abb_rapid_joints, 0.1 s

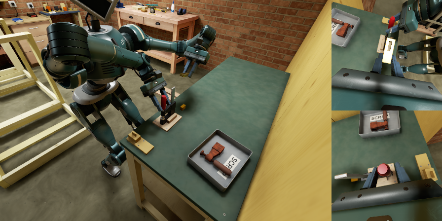R joints 124 16 -116 123 -108 75 117, 437 -51 129, 63 -9 -77, -14 -99 1, 48. L joints 73 43 -46 95 111 -94 137, 457 129 214, -9 -66 -74, -99 13 0, 22. Torso joints 290. Base. Camera 704 -517 568, -36 66 -66, 86 51 4
T_ROB_R: MoveAbsJ [124.3,16.1,-116.1,123.2,-107.6,75.1,117.0], vmax, fine, tool0;
T_ROB_R: g_MoveTo 47.5;
T_ROB_L: MoveAbsJ [73.1,43.1,-45.9,95.5,111.5,-93.8,137.5], vmax, fine, tool0;
T_ROB_L: g_MoveTo 22.0;
Set_torso [289.8];
Set_base [0.0,0.0,0.0];

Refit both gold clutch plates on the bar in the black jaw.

T_ROB_R: g_MoveTo 49.6;
T_ROB_L: MoveAbsJ [73.1,43.1,-45.8,95.5,111.5,-93.8,137.5], vmax, fine, tool0;
T_ROB_L: g_MoveTo 0.2;
